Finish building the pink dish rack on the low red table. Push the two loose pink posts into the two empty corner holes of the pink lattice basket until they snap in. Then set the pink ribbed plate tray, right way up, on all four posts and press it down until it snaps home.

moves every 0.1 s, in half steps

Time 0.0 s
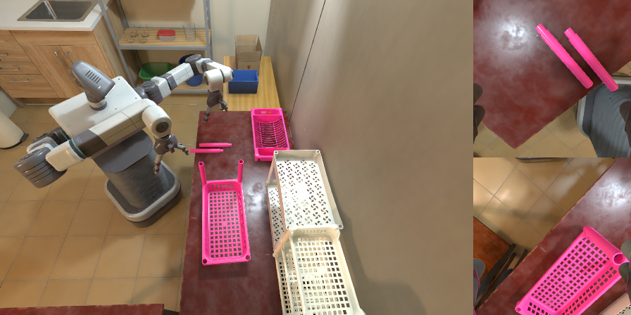C553 R436698389500600500569500572126t500425646i512574647m488574647e348655353 L476725487500600500431500428126t500575645i512426647m488426647e442700568

R496498500 L498496501
R498506501e523552483 L497506499e512520491
R499524498e554628461 L496536501504500505500e519558482
R502542495503500501500e569674461 L501538497503500501500e522576479
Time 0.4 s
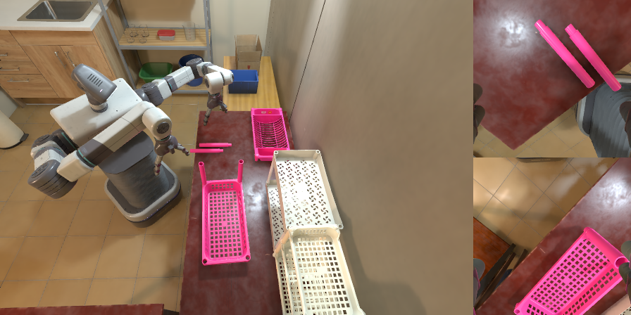C553 R436702389500600500569500572126t500425646i512574647m488574647e352667348 L475731488498600502431500428126t500575645i512426647m488426647e443706567

R502540493e564658478 L504526494499500498500e514564486
R494514502e538588494 L496508500497500497500e504532494
R488496507497500499500e515524501 L488498507
R488486507
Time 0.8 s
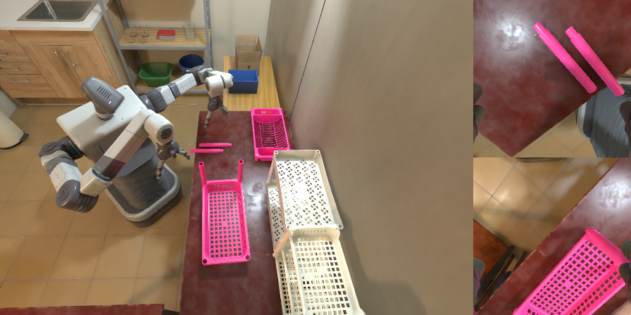C553 R436705389500600500569500572126t500425646i512574647m488574647e361688345 L476733487500600500431500428126t500575645i512426647m488426647e444716566

L496494501499500498500
hold
hold
R500498500 L499496498e504490500
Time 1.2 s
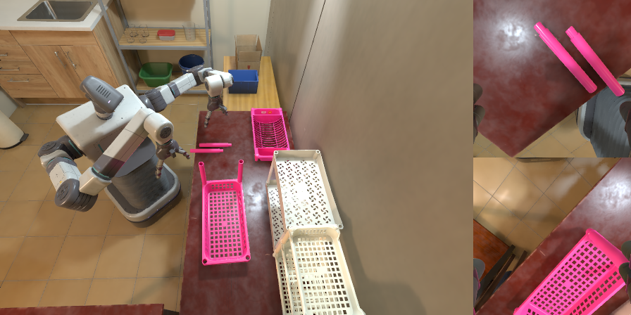C553 R436706389500600500569500572126t500425646i512574647m488574647e361688345 L476733487500600500431500428126t500575645i512426647m488426647e444716566

R494484502499500498500e500490506 L496484501e501480502
R491464505e494470513 L494466502499500498500e501468502
R491448505497500499500e490454519 L493450503e501456502
R493442503e494454524 L494444502499500498500e507456497
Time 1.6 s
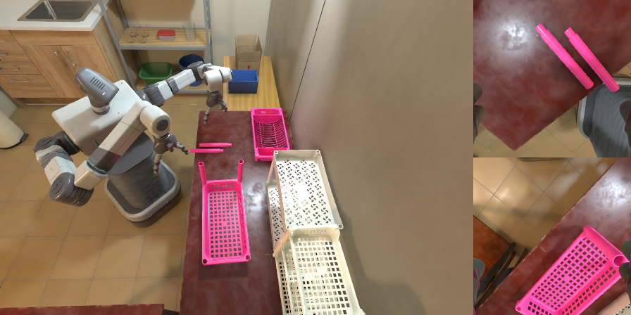C553 R435697390501600499569500572126t500425646i512574647m488574647e359681347 L475725488501600499431500428126t500575645i512426647m488426647e444710566

R497452499500500500500e497464520 L498450501e507458495
R501464497e496470517 L499462498e503460497
R499472496e495472515 L499470498e502464499
R497470499e493470515 L497468499e500462500
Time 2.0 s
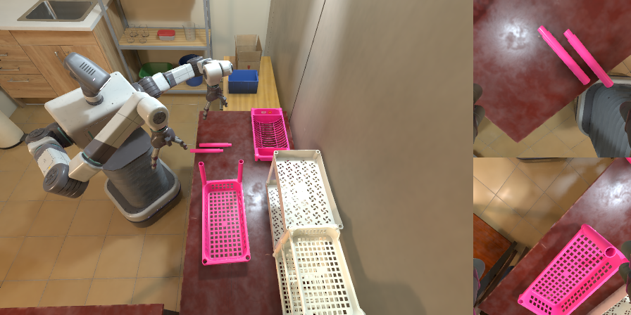C553 R435689390500600499569500572126t500425646i512574647m488574647e357673351 L476717488501600499431500428126t500575645i512426647m488426647e444701566

R497466499e494468517 L496464500e500456500
R497466499e494466519 L497462499500500500500e500452500
R499474498e494468517 L499470498e498452501
R501488497503500501500e497478514 L501484497501500502500e500466500
